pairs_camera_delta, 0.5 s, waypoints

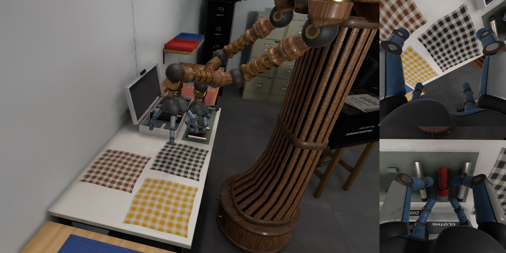R 47 3 1446, -6 85 53, -84 25 -49, 70, tips 0 -45 179, 45 0 179, 0 45 179, -45 0 178. L -78 11 1128, -6 85 53, 2 -53 85, 195, tips 0 110 179, 110 0 179, 0 -110 179, -110 0 179. Base. Camera 1640, 6 -85 -53

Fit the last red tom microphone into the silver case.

R: position x=-3 y=+21 z=+14 rotation rx=+0.0 ry=-0.1 rz=+0.0 grip=-1 thumb thumb_x=+0 thumb_y=+0 thumb_z=+0 index index_x=+0 index_y=+0 index_z=+0 middle middle_x=+0 middle_y=+0 middle_z=+0 ring ring_x=+0 ring_y=+0 ring_z=+0 | L: position x=+0 y=+0 z=+0 rotation rx=+0.0 ry=+0.0 rz=+0.0 | base forward=+0 left=+0 turn_left=+0.0
